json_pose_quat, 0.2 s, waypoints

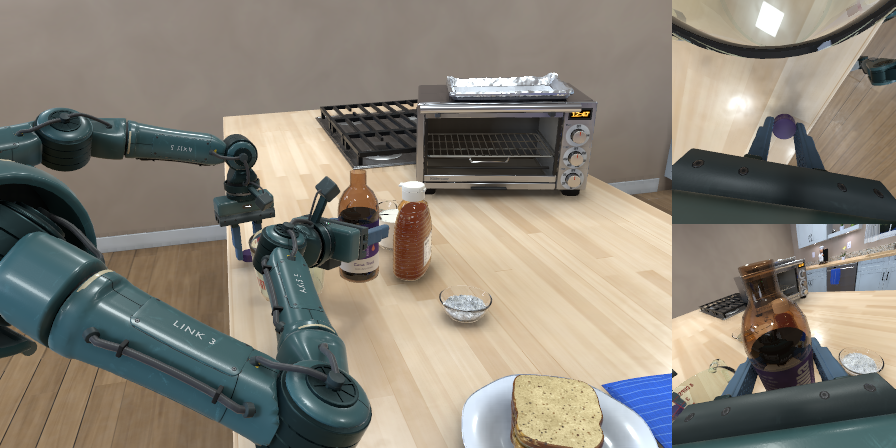R 571 -280 158, 98 -1 -19, -1 -100 0, 66. L 605 17 30, -1 0 -100, -85 53 1, 29. Camera -154 -740 527, 75 53 -39, 56 -83 -4
{"right": {"position": [0.571, -0.280, 0.158], "rotation": [0.005, 0.772, -0.002, 0.636], "gripper": 0.066}, "left": {"position": [0.605, 0.017, 0.030], "rotation": [0.002, 0.486, -0.874, -0.003], "gripper": 0.029}}

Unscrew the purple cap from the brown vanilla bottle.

{"right": {"position": [0.571, -0.280, 0.159], "rotation": [0.005, 0.771, -0.002, 0.637], "gripper": 0.056}, "left": {"position": [0.604, 0.017, 0.030], "gripper": 0.000}}
